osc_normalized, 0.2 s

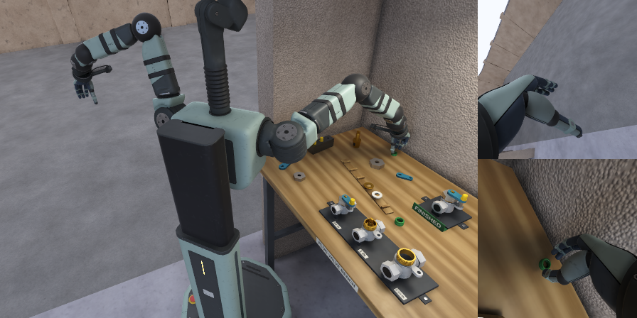R 599 -506 33, 0 -1 -100, 94 -35 0, 31, tips 12 18 104, 20 61 105, 5 61 105, -9 34 56. L 74 629 319, 0 3 -100, -31 -95 -2, 81, tips 13 10 103, 18 -89 104, 3 -89 105, -11 -90 102. Base. Camera -662 -470 810, 70 41 -58, 46 -88 -7

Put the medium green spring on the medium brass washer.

[0.005, 0.006, -0.056, 0.000, 0.000, 0.000, 0.24, 0.000, 0.000, 0.000, 0.000, 0.000, 0.000, 0.000, 0.000, 0.000, 0.000, 0.000, 0.000, 0.002, 0.001, -0.001, 0.000, 0.000, 0.000, -1.00, 0.000, 0.000, 0.000, 0.000, 0.000, 0.000, 0.000, 0.000, 0.000, 0.000, 0.000, 0.000, 0.000, 0.000, 0.000]
